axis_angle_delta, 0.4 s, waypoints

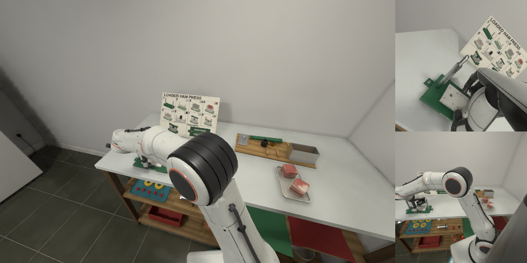R 582 385 22, -2 -6 -100, 96 -28 0, 31, tips 22 31 159, 23 102 160, 9 63 89, -14 61 80, -31 59 73. Base. Camera 29 154 625, 81 -4 -59, -5 -100 0

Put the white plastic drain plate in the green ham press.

position: 0.1 0.0 1.4; rotation: 0.38 0.90 0.23 0.4; gripper: 3.5; thumb: -0.1 -0.3 0.5; index: -0.1 0.3 0.5; middle: 0.0 0.0 0.3; ring: 0.0 -0.1 0.2; little: 0.0 0.0 0.2
base: 0.0 0.0 0.0
